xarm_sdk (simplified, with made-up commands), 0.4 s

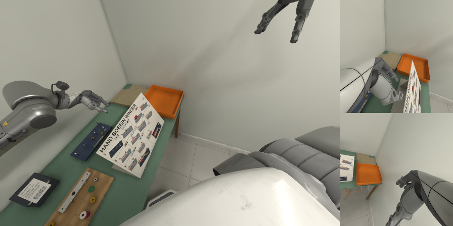R 384 -584 615, 0 0 -100, 100 0 0, 104, tips 9 -10 133, 25 112 135, 7 113 135, -11 113 131. L 587 69 351, -22 -58 -78, -98 16 15, 16, tips 15 -28 134, 17 -73 135, 7 -47 80, -11 -44 72. Base. Camera 124 -37 735, 59 -29 -76, -45 -90 0
right.set_servo_cartesian([383.7, -583.5, 615.2, -179.9, -0.2, 90.0])
right.set_gripper_position(850)
right.move_thumb(8.8, -10.0, 133.1)
right.move_index(24.9, 112.2, 134.9)
right.move_middle(6.5, 112.7, 135.3)
right.move_ring(-11.4, 113.1, 131.3)
left.set_servo_cartesian([587.1, 68.9, 350.7, 168.9, -36.9, -92.4])
left.set_gripper_position(134)
left.move_thumb(14.8, -27.7, 134.1)
left.move_index(16.5, -73.2, 135.4)
left.move_middle(6.8, -47.1, 80.3)
left.move_ring(-11.1, -43.8, 71.5)
base.move(0.0, 0.0, 0.0)

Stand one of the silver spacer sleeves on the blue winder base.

right.set_servo_cartesian([383.3, -583.6, 615.3, -179.9, -0.1, 90.0])
left.set_servo_cartesian([569.5, 157.2, 267.6, 175.0, -36.6, -90.9])
left.set_gripper_position(133)
left.move_thumb(14.5, -28.1, 134.1)
left.move_index(16.5, -74.0, 135.3)
left.move_middle(6.7, -46.9, 80.2)
left.move_ring(-10.6, -43.7, 71.5)
base.move(0.0, -0.1, 0.0)
